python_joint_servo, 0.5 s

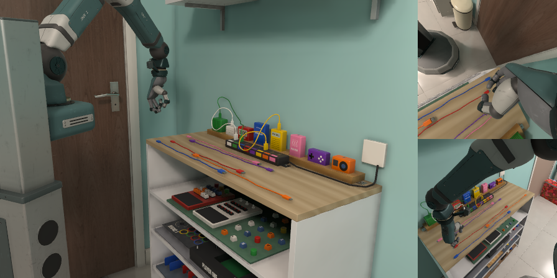R joints 5 36 96 49 -83, 548 -77 143, -15 -59 -80, 15 78 -60, 8, tips 18 31 106, 18 64 108, 7 44 74. Torso joints 712. Base. Camera -671 -816 376, 89 39 -24, 41 -91 1
arm.servo_j([0.092, 0.632, 1.675, 0.861, -1.447])
arm.gripper.move(0.008)
arm.move_thumb(0.018, 0.031, 0.106)
arm.move_index(0.018, 0.064, 0.108)
arm.move_middle(0.007, 0.044, 0.074)
torso.move(0.712)
base.move(0.000, 0.000, 0.000)

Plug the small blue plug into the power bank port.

arm.servo_j([0.044, 0.720, 1.547, 1.060, -1.740])
arm.move_thumb(0.018, 0.031, 0.107)
arm.move_middle(0.007, 0.044, 0.073)
